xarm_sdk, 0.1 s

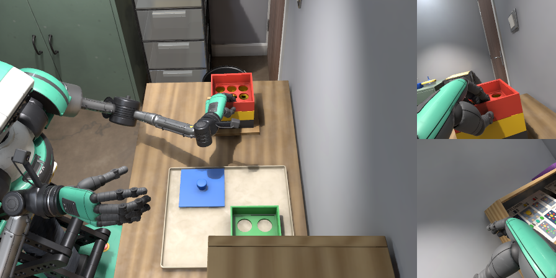R 519 -178 544, 77 63 -13, 62 -67 41, 96, tips 15 -12 123, 21 106 124, 4 106 125, -13 107 122, -28 104 102. L 619 426 135, 37 59 -72, 22 -81 -54, 4, tips 15 -40 122, 22 -61 125, 5 -57 126, -13 -58 122, -28 -64 109. Base. Camera 788 -605 1240, -16 61 -77, 98 18 -5
right.set_servo_cartesian([518.5, -177.8, 544.1, 107.5, -64.2, 113.3])
right.set_gripper_position(850)
right.move_thumb(15.0, -12.0, 123.1)
right.move_index(21.1, 105.6, 124.2)
right.move_middle(4.0, 106.2, 125.3)
right.move_ring(-12.5, 106.7, 121.6)
right.move_little(-28.1, 104.4, 102.2)
left.set_servo_cartesian([619.3, 426.1, 135.3, -143.2, -25.4, -2.3])
left.set_gripper_position(39)
left.move_thumb(15.4, -39.6, 122.2)
left.move_index(22.0, -61.2, 125.4)
left.move_middle(4.5, -56.8, 126.3)
left.move_ring(-12.8, -57.7, 122.1)
left.move_little(-27.7, -64.1, 109.5)
base.move(0.0, 0.0, 0.0)

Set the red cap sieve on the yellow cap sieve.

right.set_servo_cartesian([518.3, -178.0, 544.2, 107.5, -64.2, 113.4])
left.set_servo_cartesian([620.2, 425.0, 155.6, -143.3, -25.4, -2.5])
left.set_gripper_position(66)
left.move_thumb(15.4, -37.5, 122.2)
left.move_index(22.0, -63.1, 125.4)
left.move_middle(4.5, -58.7, 125.8)
left.move_ring(-12.8, -59.8, 122.1)
left.move_little(-27.7, -67.2, 109.5)
base.move(0.0, -0.2, 0.0)
